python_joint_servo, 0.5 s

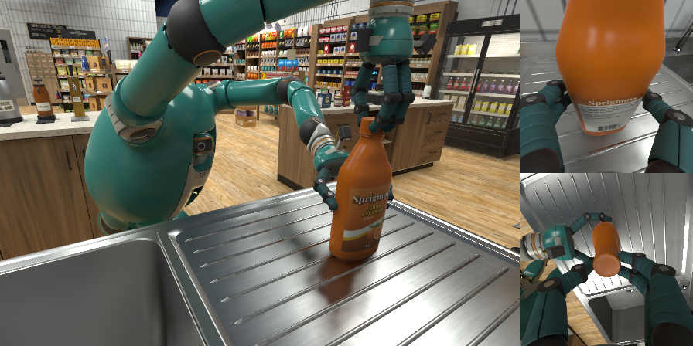R joints 140 63 -95 50 -68 109 -103, 595 -321 251, 0 1 -100, 50 -86 -1, 30, tips 0 -24 145, 12 24 146, -12 21 146. L joints 125 17 -96 69 -147 13 -12, 597 -315 104, 45 -83 -33, -88 -48 1, 90, tips 0 56 146, 12 -51 147, -12 -51 147. Torso joints 402. Camera 531 -817 329, -22 91 -35, 97 25 2
right.servo_j([2.450, 1.100, -1.660, 0.866, -1.184, 1.908, -1.797])
right.gripper.move(0.030)
right.move_thumb(0.000, -0.024, 0.145)
right.move_index(0.012, 0.024, 0.146)
right.move_middle(-0.012, 0.021, 0.146)
left.servo_j([2.180, 0.296, -1.667, 1.210, -2.562, 0.234, -0.206])
left.gripper.move(0.090)
left.move_thumb(0.000, 0.056, 0.146)
left.move_index(0.012, -0.051, 0.147)
left.move_middle(-0.012, -0.051, 0.147)
torso.move(0.402)

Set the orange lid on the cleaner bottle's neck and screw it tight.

right.servo_j([2.464, 1.093, -1.702, 0.861, -1.154, 1.893, -0.896])
right.gripper.move(0.015)
right.move_thumb(0.000, 0.001, 0.134)
right.move_index(0.012, 0.003, 0.138)
right.move_middle(-0.012, 0.003, 0.140)
left.servo_j([2.181, 0.297, -1.667, 1.211, -2.562, 0.236, -0.207])
left.gripper.move(0.075)
left.move_thumb(0.000, 0.022, 0.143)
left.move_index(0.012, -0.024, 0.145)
left.move_middle(-0.012, -0.024, 0.145)
